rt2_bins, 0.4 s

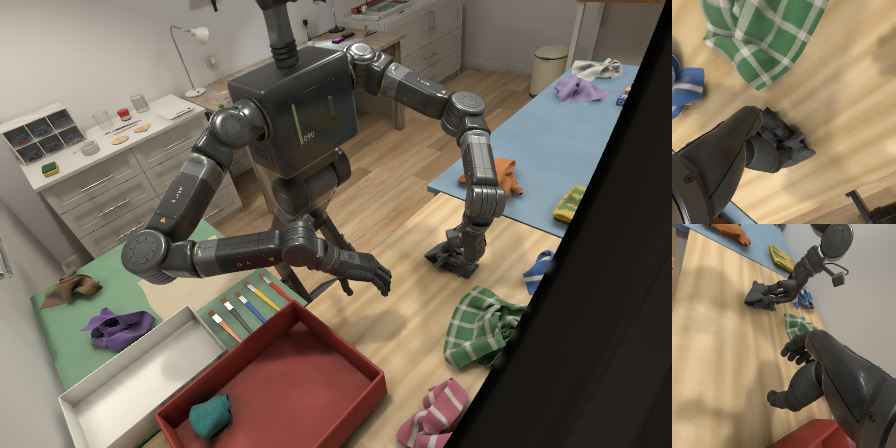R 376 -191 918, 3 4 -100, 58 82 5, 59, tips 15 10 124, 21 84 125, 4 84 125, -13 85 122, -27 87 110. L 425 61 859, -78 4 -62, -62 2 78, 1, tips 16 -41 123, 21 -57 125, 4 -58 125, -13 -53 122, -28 -55 109. Base. Camera 843 -561 1619, -63 44 -64, 68 72 -17

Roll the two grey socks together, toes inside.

0 128 128 128 128 128 128 98 128 128 128 128 128 128 128 128 128 128 128 128 128 128 128 141 130 119 128 135 139 255 128 128 128 128 128 128 128 128 128 128 128 128 128 128 128 128 128 128
